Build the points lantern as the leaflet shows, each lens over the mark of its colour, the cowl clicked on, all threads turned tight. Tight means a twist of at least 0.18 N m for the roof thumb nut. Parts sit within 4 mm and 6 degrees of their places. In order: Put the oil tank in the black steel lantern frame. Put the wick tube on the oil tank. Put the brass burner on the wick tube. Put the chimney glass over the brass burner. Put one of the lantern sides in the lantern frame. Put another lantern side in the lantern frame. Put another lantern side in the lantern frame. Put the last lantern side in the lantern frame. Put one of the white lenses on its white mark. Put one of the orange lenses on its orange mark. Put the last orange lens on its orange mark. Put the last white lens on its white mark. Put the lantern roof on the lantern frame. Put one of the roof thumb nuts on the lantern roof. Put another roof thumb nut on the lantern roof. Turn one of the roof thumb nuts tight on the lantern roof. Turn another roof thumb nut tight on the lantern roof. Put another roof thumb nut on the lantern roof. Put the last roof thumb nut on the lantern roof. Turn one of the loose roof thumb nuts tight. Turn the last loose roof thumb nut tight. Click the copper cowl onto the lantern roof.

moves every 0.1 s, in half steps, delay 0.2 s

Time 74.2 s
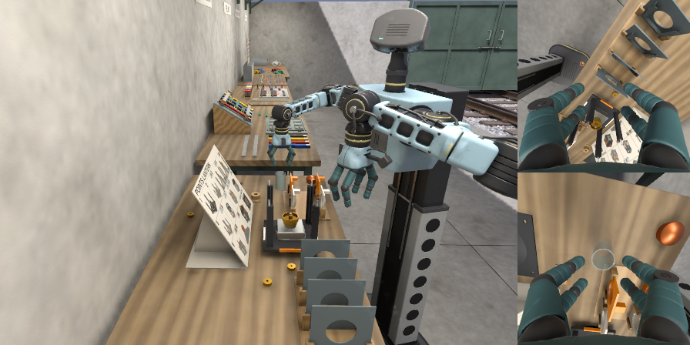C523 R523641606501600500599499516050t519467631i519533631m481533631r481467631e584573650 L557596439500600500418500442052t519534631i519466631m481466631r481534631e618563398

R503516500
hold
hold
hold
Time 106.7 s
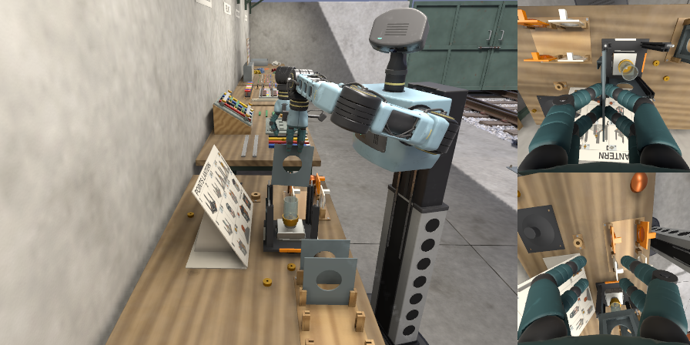C523 R524597580500600500599500485046t519469631i519531631m481531631r481469631e562559644 L528593517493600504497504400000t518506630i519494631m481494631r481507630e555544442

L499512499500502497500
L499510499
L499508499500500497500
hold
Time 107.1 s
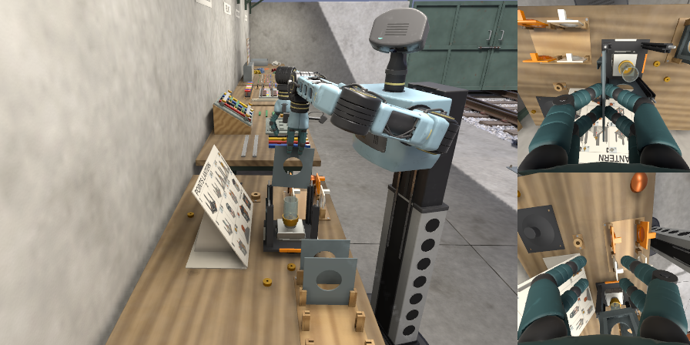C523 R524597580500600500599500485046t519469631i519531631m481531631r481469631e562559644 L528594517493600504497504400000t518506630i519494631m481494631r481507630e555545442

hold
hold
L496526498500500494500
L489556500500500489500e488526511
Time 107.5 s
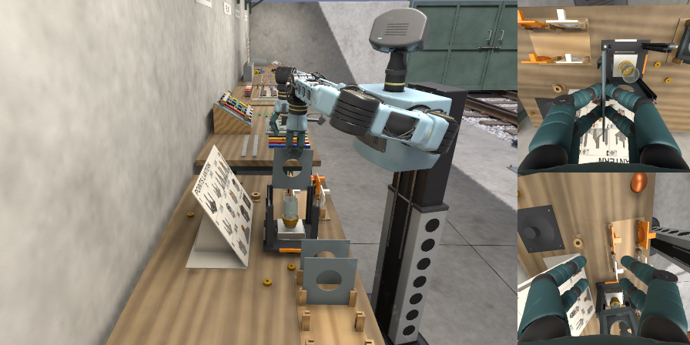C523 R524597580500600500599500485046t519469631i519531631m481531631r481469631e562559644 L528596517495600504497504400000t518506630i519494631m481494631r481507630e554546442

L487594498e486542508
L493614498e487550504
L500622497e490552498
L506614497
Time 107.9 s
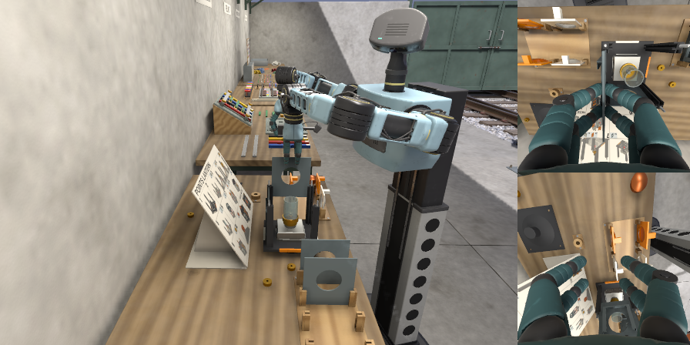C523 R524597580500600500599500485046t519469631i519531631m481531631r481469631e562559644 L526606517500600504497504400000t518506630i519494631m481494631r481507630e553549443

L506594497
L504572499
L503550497
L501534499
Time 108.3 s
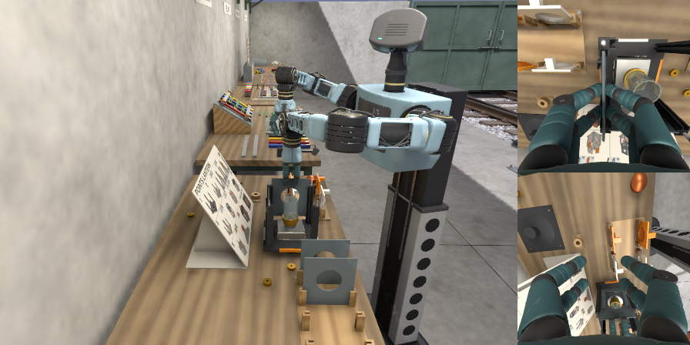C523 R524597580500600500599500485046t519469631i519531631m481531631r481469631e562559644 L526624517500600504497504400000t518506630i519494631m481494631r481507630e551558443

hold
hold
Lt500482491
hold
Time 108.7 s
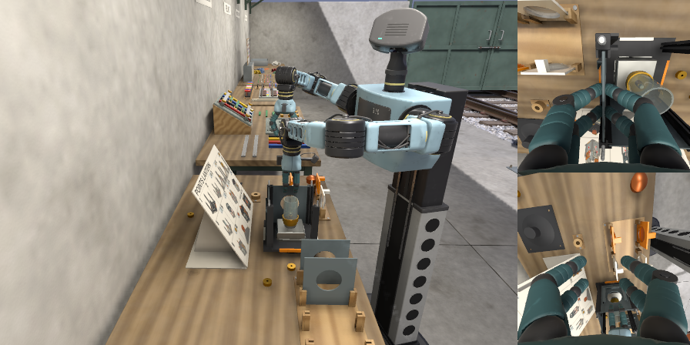C523 R524597580500600500599500485046t519469631i519531631m481531631r481469631e562559644 L526630517500600504497504400000t518506630i519494631m481494631r481507630e551561444

hold
Lt500491496i500517491m500516491r500485492
Lt499500500i500499500m500499500r500499500
L503500497t500502500i500498500m500498500r500502500
L503498497t500504500i500496500m500496500r500504500
Lt500511500i500490500m500489500r500511500
L504494499t500511500i500488499m500488499r500513500
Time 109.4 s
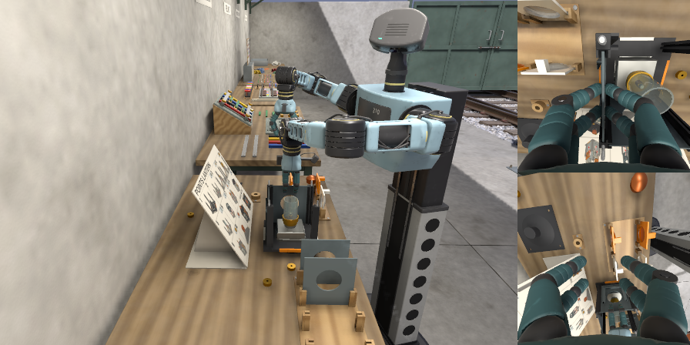C523 R524597580500600500599500485046t519469631i519531631m481531631r481469631e562559644 L526630517500600504497504400000t518508631i519491631m481492631r481508631e551561444

L503482500t500507500i500492500m500492500r500508500
L503468500r500503500
L501442499
L503424497
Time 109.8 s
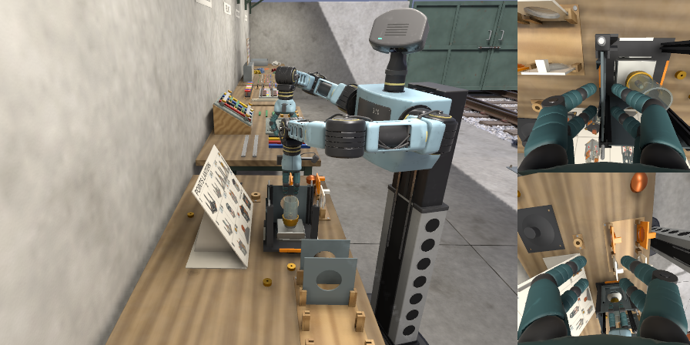C523 R524597580500600500599500485046t519469631i519531631m481531631r481469631e562560644 L526629517500600504497504400021t518519631i519481631m481481631r481519631e551561444

L504428496500498500500
L504444490500494500500e507470493
L509468472499474499500
L511484448499452499500
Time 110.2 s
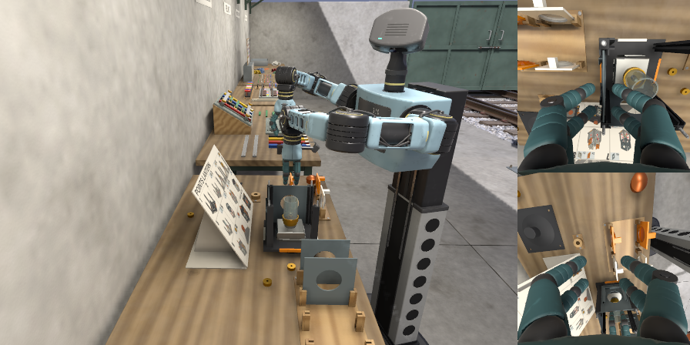C523 R524597580500600500599500485046t519469631i519531631m481531631r481469631e562559644 L526618517499600504497504400022t518519631i519481631m481481631r481519631e552557443

L519494416499420499500
L524498389499394499500e554488406
L528500370499376499500e569488398
L530500363499368499500e580490398
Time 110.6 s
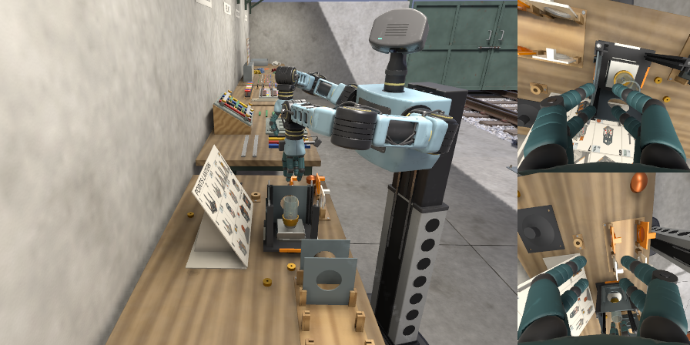C523 R524597580500600500599500485046t519469631i519531631m481531631r481469631e562560644 L527614510499600503520503402022t518519631i519481631m481481631r481519631e555554437

L530500361499366499500e588496404
L530500361497364497500e595504409
L531500359497364497500e601504420
L531500359497364497500
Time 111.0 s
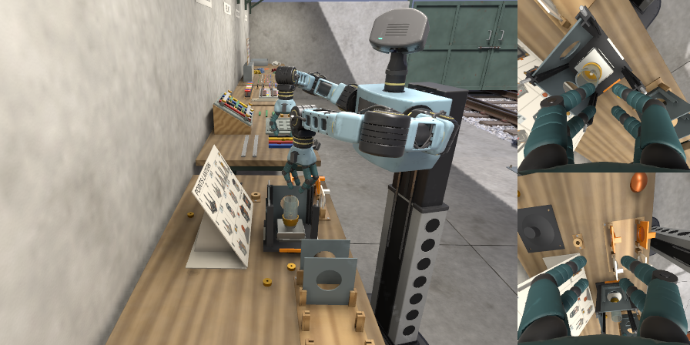C523 R524597580500600500599500485046t519469631i519531631m481531631r481469631e562560644 L531615488497600502580503440022t518519631i519481631m481481631r481519631e567552420

L531500359497364497500
L531500359500364497500
L528500359500364497500
L528502359500364497500
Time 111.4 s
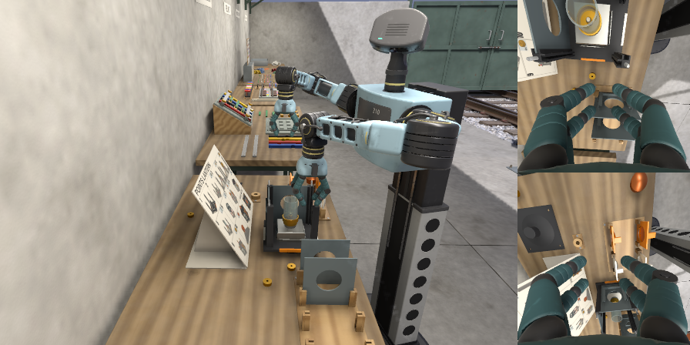C523 R524597580500600500599500485046t519469631i519531631m481531631r481469631e562560644 L536615465498600500599502513022t518519631i519481631m481481631r481519631e585554406

L530510361497366497500
L528522365497370497500
L525546382499386499500
L522564404499406499500
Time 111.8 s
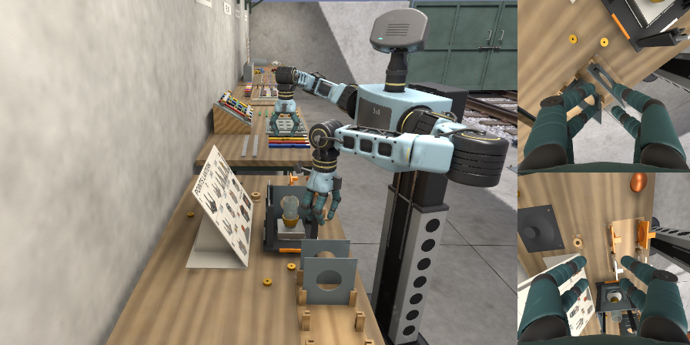C523 R524597580500600500599500485046t519469631i519531631m481531631r481469631e562560644 L540615442499600500562500579022t518519631i519481631m481481631r481519631e604559399

L515566435499438499500
L509554463499466499500
L505532485497486500500
hold
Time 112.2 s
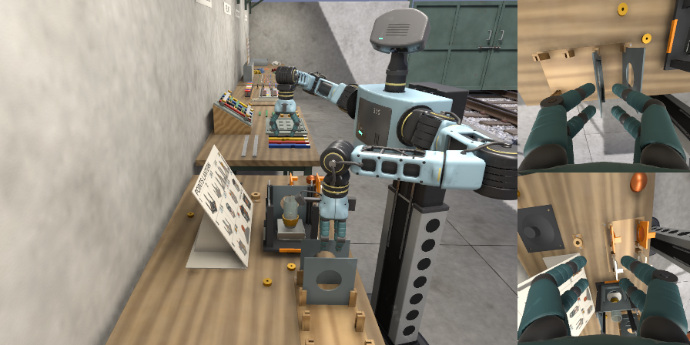C523 R524597580500600500599500485046t519469631i519531631m481531631r481469631e562560644 L543624425500600501509499600022t518519631i519481631m481481631r481519631e615564398

hold
hold
hold
hold
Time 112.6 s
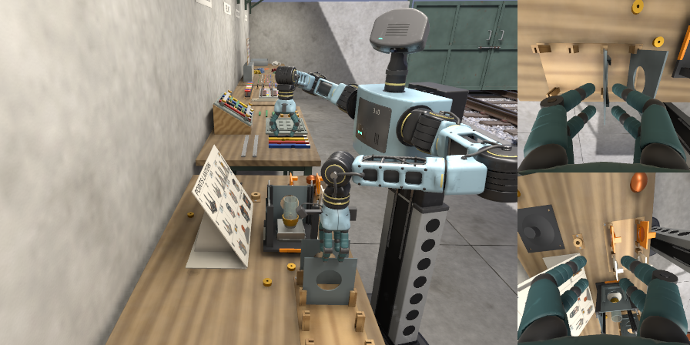C523 R524597580500600500599500485046t519469631i519531631m481531631r481469631e561560644 L544628423501600500502500600022t518519631i519481631m481481631r481519631e615564398

L501500501
L501500504
hold
hold
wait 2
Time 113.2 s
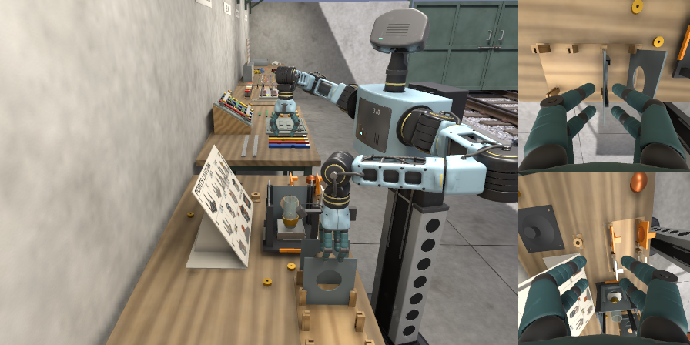C523 R524597580500600500599500485046t519469631i519531631m481531631r481469631e561560644 L544628423501600500503500600022t518519631i519481631m481481631r481519631e615564398

L501518501501500501500t500498500i500504499m500504499r500498500
L501536501t500492497i500514495m500514495r500488496
L503544500t500497499i500505498m500505498r500496499
L503538500t500491497i500514495m500514495r500486495
L503524500t500500501i500500501m500500501r500499501
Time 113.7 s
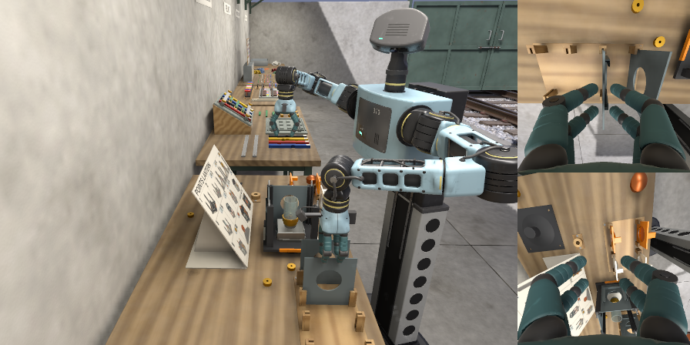C523 R524597580500600500599500485046t519469631i519531631m481531631r481469631e561560644 L543631424500600500503500600011t518514630i519488629m481488629r481514629e615565398

Lt500493498i500511496m500511496r500489496
Lt500505503i500491504m500491504r500507504
Lt500505502i500490504m500490504r500508504
Li500488504m500488504r500509503
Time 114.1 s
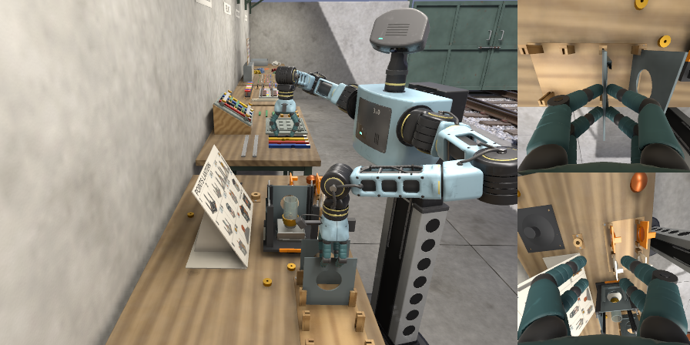C523 R524597580500600500599500485046t519469631i519531631m481531631r481469631e562560644 L544635423500600500503500600001t518510629i519493628m481493628r481509628e614566398

Li500495501m500495501r500504501
Li500499500m500499500r500501500
Lt500495500i500506499m500506499r500494499
Lm500506500
Lt500495500i500506500r500494500
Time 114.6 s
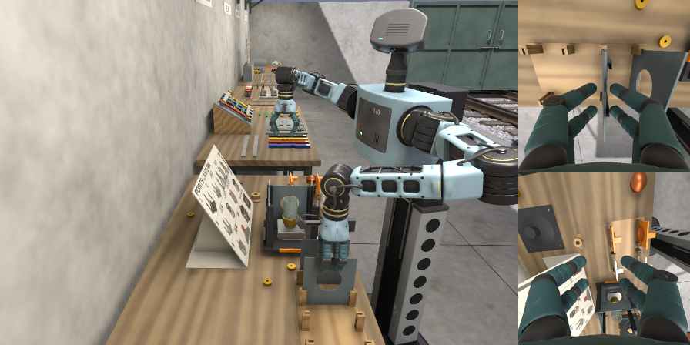C523 R524597580500600500599500485046t519469631i519531631m481531631r481469631e561560644 L544635423500600500503500600017t518516631i519483631m481483631r481517632e614566398

Lt500495500i500505500m500505500r500495500
Lt500495500i500504500m500505500r500495500
Lt500495500i500505500m500506500r500495500
L501492501t500499500i500505500m500505500r500495500
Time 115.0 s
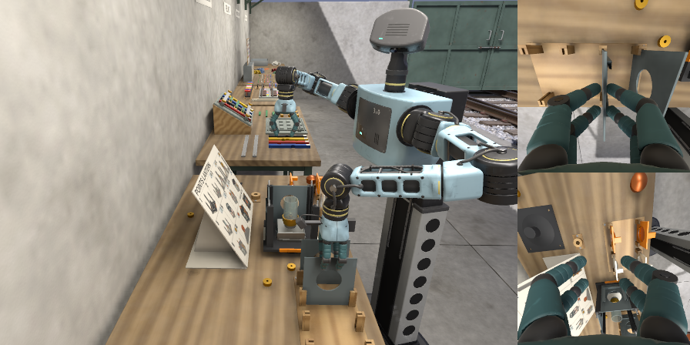C523 R524597580500600500599500485046t519469631i519531631m481531631r481469631e561560644 L544635424500600500503500600004t518510631i519489631m481489631r481511631e614566398

L501478501t500496498i500507497m500507497r500494497
L501452501t500488493i500518490m500518489r500482490
L501418501t500480488i500527482m500528481r500472481
L501386504500504500500t500480488i500528481m500529480r500471480e504478502
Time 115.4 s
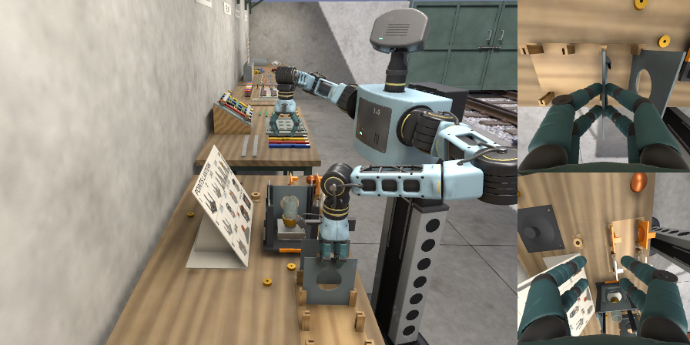C523 R524597580500600500599500485046t519469631i519531631m481531631r481469631e561560644 L544635424500600500503500600000t518508632i519492632m481492632r481508632e614566398

L498362510500514500500m500528481r500472481e497470503
L494350523500534500500
L486346541501562501500
L480348558501588501500
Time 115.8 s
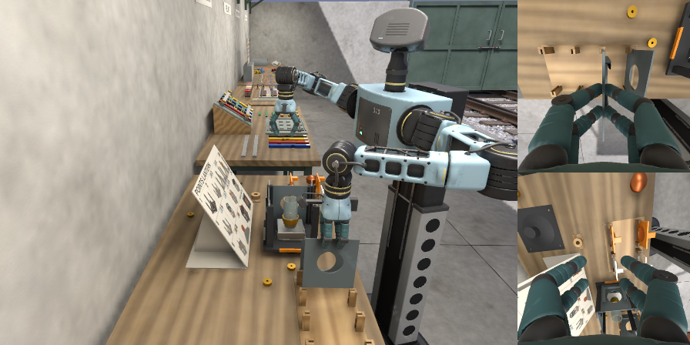C523 R524597580500600500599500485046t519469631i519531631m481531631r481469631e562559644 L543619424500600500505500600000t518506630i519493631m481493631r481506630e616563398

L474358572501612501500
L471382580501626501500e426444518
L473414584503632500500e427448523
L471448586503634500500e430456525
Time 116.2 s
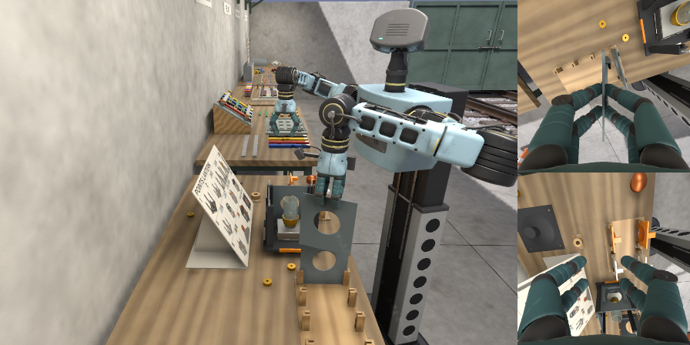C523 R524597580500600500599500485046t519469631i519531631m481531631r481469631e561559644 L540594432499600501546500589000t518506630i519493631m481493631r481506630e608556399

L473474584503632500500
L471490583503632500500
L471498583504632499500
L471498583504634499500e427486537
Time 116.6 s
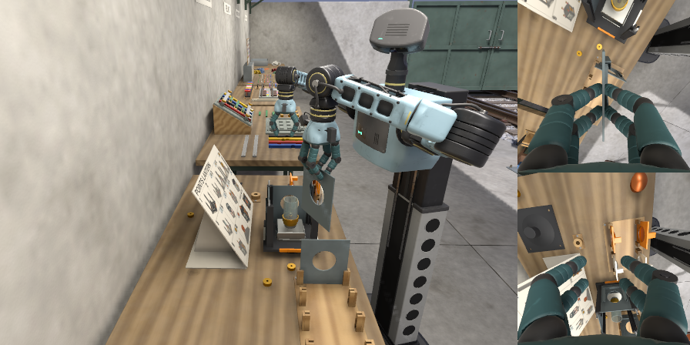C523 R524597580500600500599500485046t519469631i519531631m481531631r481469631e561560644 L535583446500600502594499533000t518506630i519493631m481493631r481506630e597548403

L471500583504634499500e426488541
L471500583504634499500e425490547
L471498583504632499500e424494551
L473498581503630497500e427494556
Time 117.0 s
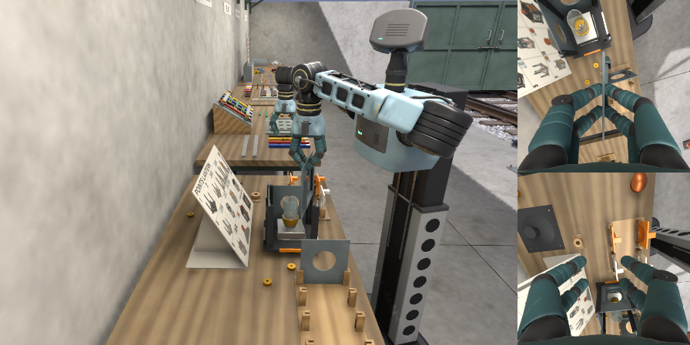C523 R524597580500600500599500485046t519469631i519531631m481531631r481469631e562560644 L530583459503600503591498458000t518506630i519493631m481493631r481506630e584546409

L473498579503624497500
L477500569501608499500
L483500552501584499500t500482490i500528481
L491508534500556500500
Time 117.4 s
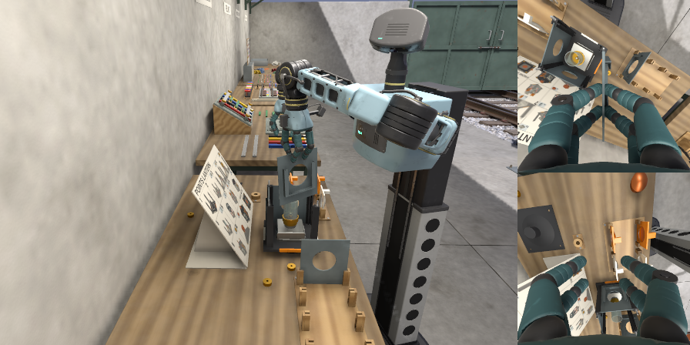C523 R524597580500600500599500485046t519469631i519531631m481531631r481469631e562559644 L525583473507600500538498407000t518506630i519493631m481493631r481506630e572544418

L498520516501530501500
L503530506501512501500
L503532500
L503526497
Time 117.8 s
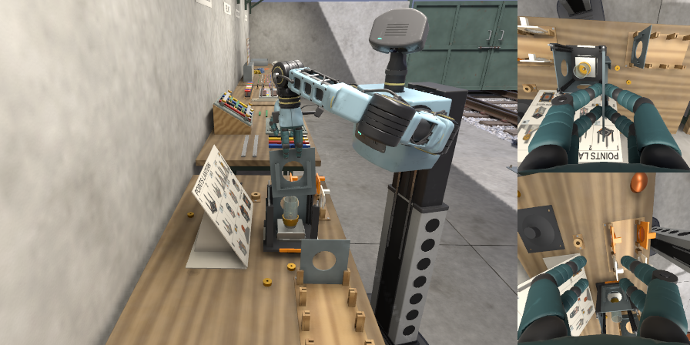C523 R524597580500600500599500485046t519469631i519531631m481531631r481469631e562560644 L523584480507600498499498400000t518506630i519493631m481493631r481506630e566546424

hold
hold
L503500500
hold
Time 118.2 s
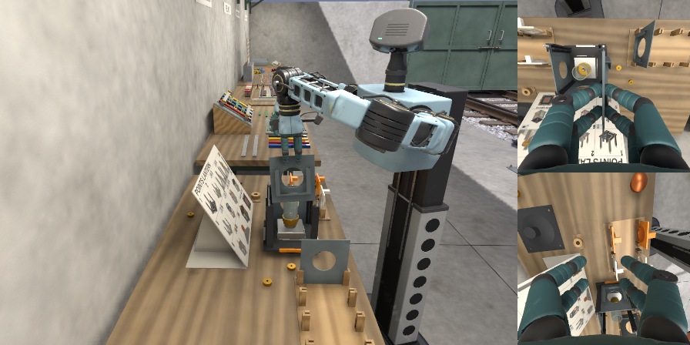C523 R524597580500600500599500485046t519469631i519531631m481531631r481469631e562560644 L523589480507600498498498400000t518506630i519493631m481493631r481506630e566548423

hold
L504500499
L506506497503502500500
L507510496
L506512494
L504512496
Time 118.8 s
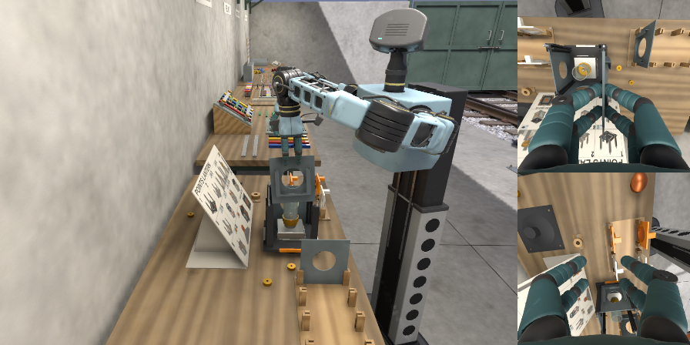C523 R524597580500600500599500485046t519469631i519531631m481531631r481469631e562560644 L523589481507600498498498400000t518506630i519493631m481493631r481506630e566548422

L503512497501500501500e503500497
L500510500
L497506500
L496504498
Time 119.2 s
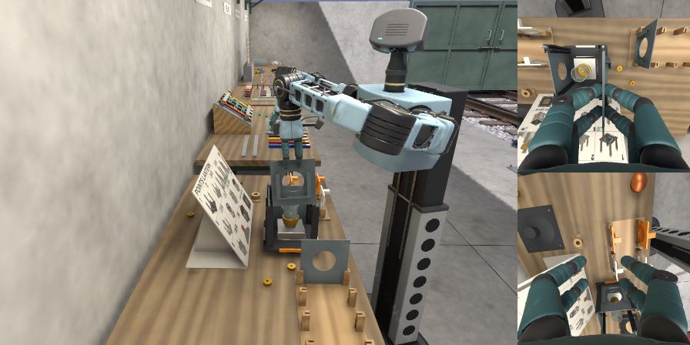C523 R524597580500600500599500485046t519469631i519531631m481531631r481469631e562560644 L523592480507600499497500400000t518506630i519493631m481493631r481506630e567549421

L499506499
L503510500
L506510500500500503500
L508512500
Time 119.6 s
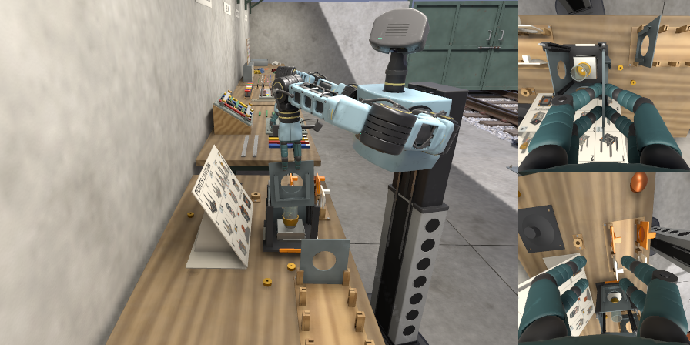C523 R524597580500600500599500485046t519469631i519531631m481531631r481469631e562560644 L522593480506600500497500400000t518506630i519493630m481493631r481506630e567549421

L507508499
L507504499500500503500
hold
hold
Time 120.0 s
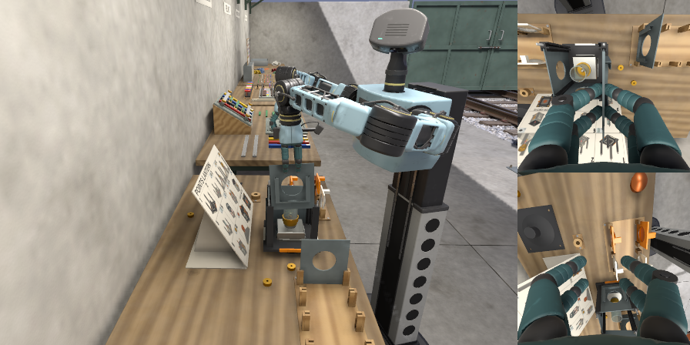C523 R524597580500600500599500485046t519469631i519531631m481531631r481469631e562560644 L523595480505600500497500400000t518506630i519493630m481493631r481506630e567550421

hold
hold
hold
L503498497
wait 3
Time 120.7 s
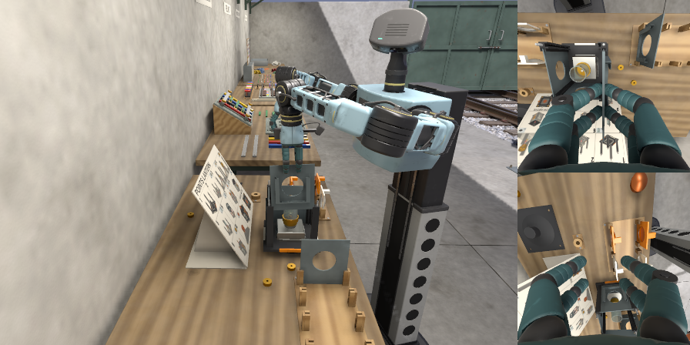C523 R524597580500600500599500485046t519469631i519531631m481531631r481469631e562560644 L523595480504600500497500400000t518506630i519493630m481493631r481506630e567550420

L511528497500500506500
L517558498501500510500
L517594498501500510500
L513614499e505542487
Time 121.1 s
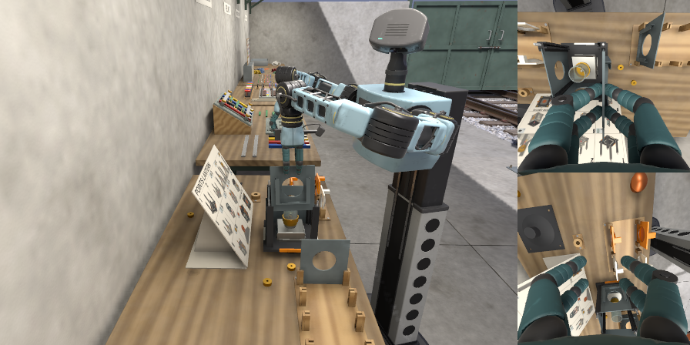C523 R524597580500600500599500485046t519469631i519531631m481531631r481469631e562560644 L524598480503600500497500400000t518506630i519493630m481493631r481506630e568551420

L507622499
L504614499
L504594499
L504574499
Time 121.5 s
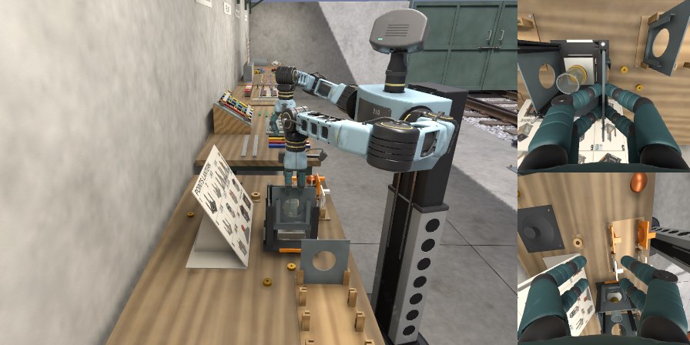C523 R524597580500600500599500485046t519469631i519531631m481531631r481469631e562560644 L525616480500600500497500400000t518506630i519493631m481493631r481506630e569558417

L504552499
L504534499
hold
L503506500
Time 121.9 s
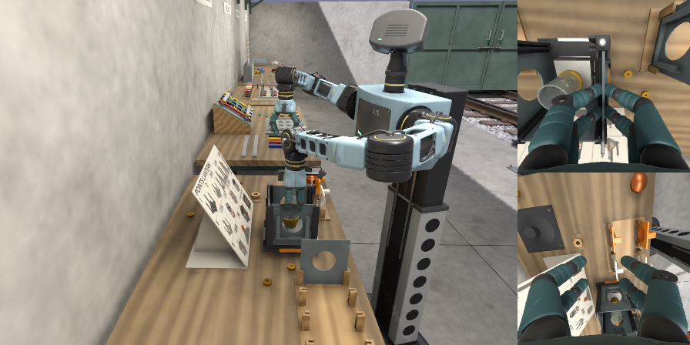C523 R524597580500600500599500485046t519469631i519531631m481531631r481469631e562560644 L525629480500600500497500400000t518506630i519493631m481493631r481506630e568564417

hold
hold
Lt500483491
hold
Lt500491496i500516492m500515492r500485492
